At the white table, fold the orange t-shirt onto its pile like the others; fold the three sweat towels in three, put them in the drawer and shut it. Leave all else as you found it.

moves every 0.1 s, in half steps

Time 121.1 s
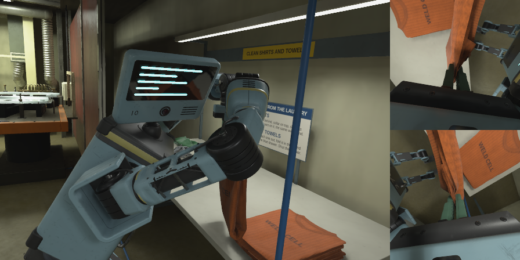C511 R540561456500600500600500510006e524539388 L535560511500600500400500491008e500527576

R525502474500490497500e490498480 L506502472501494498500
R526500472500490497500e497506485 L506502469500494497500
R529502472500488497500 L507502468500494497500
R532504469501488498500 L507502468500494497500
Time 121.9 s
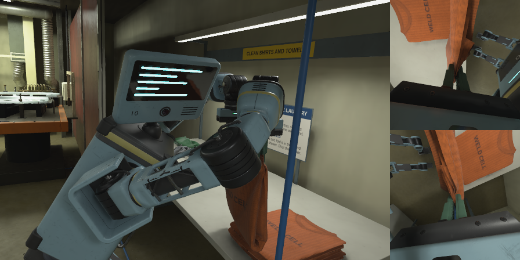C511 R553562443502600501597498526006e521540380 L538561497502600501402502482008e504525564

R534504469500486497500 L508502461
R533502470501486498500 L509502459501498498500
R530502470501486498500 L509502462501496498500
R529502472500488497500 L508502463501496498500
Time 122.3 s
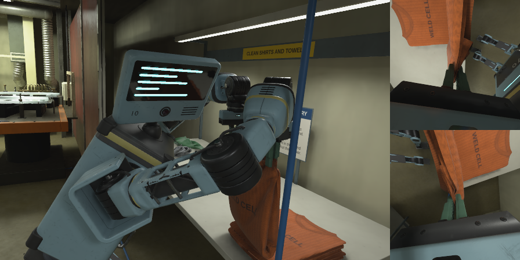C511 R560563435503600502593496537006e521543378 L540562487503600502402504478008e506524555

R529502472500488497500 L507502465501496498500
R527502475500488497500 L507504468
R526502477500490500500e495498494 L509502469500498497500
R523502480500490500500e492488497 L506502472500498497500
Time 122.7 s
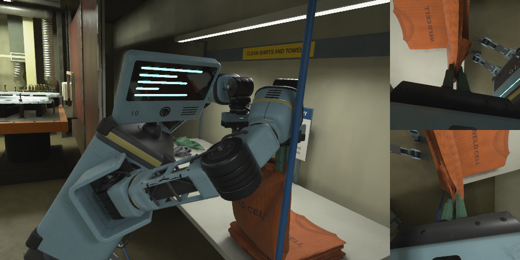C511 R566564430504600502590495544006e521544376 L542562480504600502403505477008e507524548

R521500483500492497500e491488495 L506500476501498498500
R510500490 L504500485500498500500
hold
L500500497
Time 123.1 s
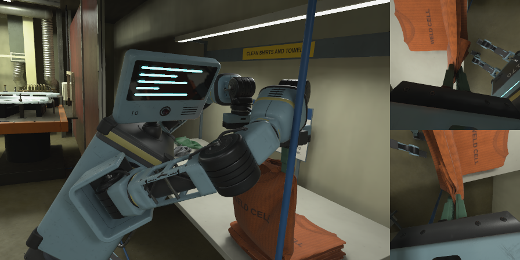C511 R569564428505600502588495548006e520543376 L543563477504600502403505476008e508524544

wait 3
R499498494502500501500 L499498494
L499498492
hold
L501500496
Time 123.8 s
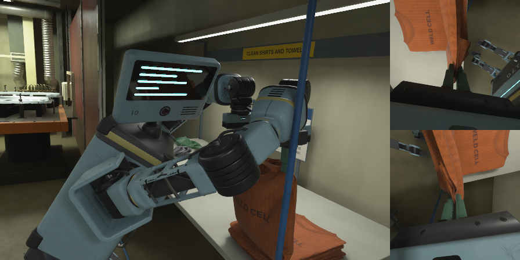C511 R569564428504600502588495548006e520543376 L542563476505600502403505476008e508524544

hold
hold
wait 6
B493497500
B481492500
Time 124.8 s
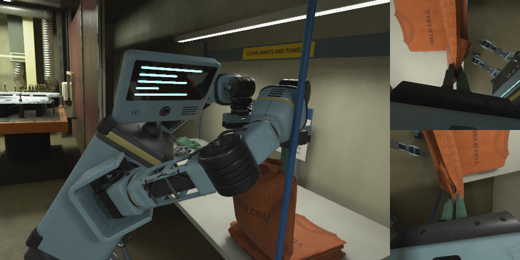C511 R569564428504600502588495548006e519543376 L542563476504600502403505476008e507524544

L495498494501498498500 B471488500
R489494484 B471488500
B482493500
hold
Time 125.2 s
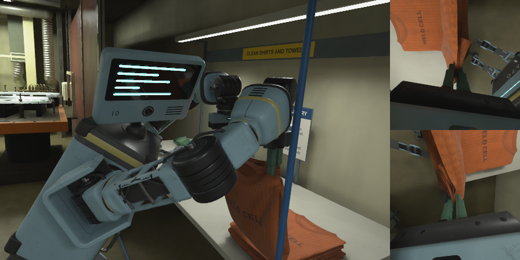C511 R556563420505600503588494547006e509543370 L529562469506600503403507475008e496523538

hold
hold
hold
hold
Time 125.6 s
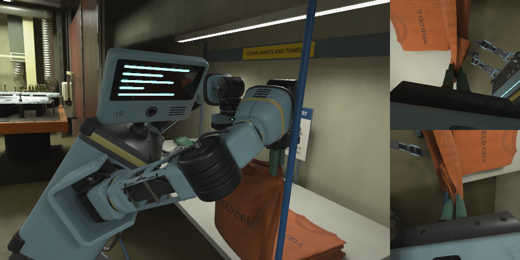C511 R559564422504600503588495547006e509543371 L532563471505600502403505475008e497524539

hold
hold
hold
hold
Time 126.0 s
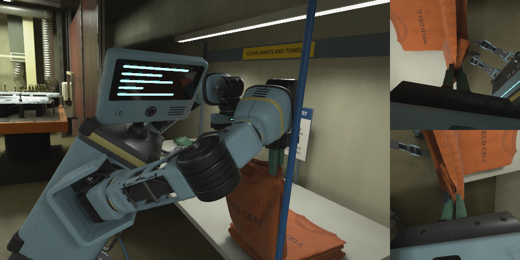C511 R559564422504600503588495547006e509543371 L532563471505600503403505475008e497524539

hold
hold
hold
hold
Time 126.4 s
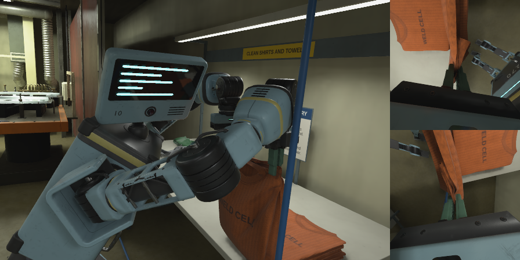C511 R558564422504600503588495547006e509543371 L532563471505600502403505475008e497524539

hold
hold
hold
hold
